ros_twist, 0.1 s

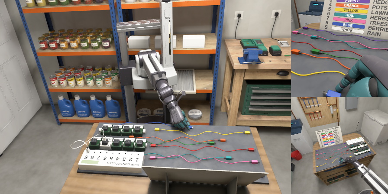R 714 162 26, 12 56 -82, 98 -21 0, 6, tips 16 30 122, 15 65 123, 6 37 87, -9 31 79, -18 32 70. Base. Camera 1762 -113 925, -84 4 -54, 9 99 -7

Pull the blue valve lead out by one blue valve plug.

twist: {linear: {x: 0.000, y: 0.000, z: 0.000}, angular: {x: 0.00, y: 0.00, z: 0.00}}
gripper: {position: 0.000}
thumb: {thumb_x: 0.000, thumb_y: 0.000, thumb_z: 0.000}
index: {index_x: 0.000, index_y: 0.000, index_z: 0.000}
middle: {middle_x: 0.000, middle_y: 0.000, middle_z: 0.000}
ring: {ring_x: 0.000, ring_y: 0.000, ring_z: 0.000}
little: {little_x: 0.000, little_y: 0.000, little_z: 0.000}
cmd_vel: {linear: {x: 0.000, y: 0.000}, angular: {z: 0.00}}
